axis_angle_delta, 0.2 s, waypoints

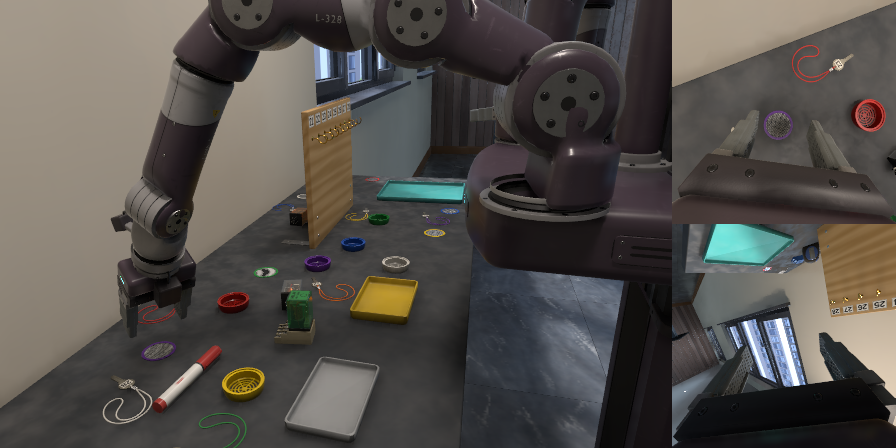R 149 -511 280, 77 -62 -16, 64 77 8, 94. L 594 217 61, 39 -22 -89, -50 -87 -1, 68. Base. Camera 98 726 429, 33 -88 -33, -94 -34 -4

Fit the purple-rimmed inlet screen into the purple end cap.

right position: -0.1 0.0 0.0
left position: 0.5 0.2 -3.0; rotation: 0.10 0.32 -0.94 0.5
base: 0.0 0.0 0.0
